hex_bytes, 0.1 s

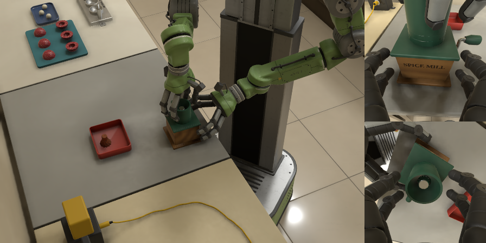R -43 1055 1100, 0 100 0, -61 0 -79, 74, tips 19 -46 146, 18 44 147, -18 45 147, -18 -46 146. L -6 1136 1116, -86 34 -39, -41 0 91, 110, tips 18 63 146, 18 -63 147, -18 -63 147, -18 62 147. Base. Camera 2002, -3 71 70, 100 4 0

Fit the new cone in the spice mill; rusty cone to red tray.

7F97E774E8008008006808008008008008008008008008008008008007FE7F87418008008001F4800800800800800800800800800800800800800800800
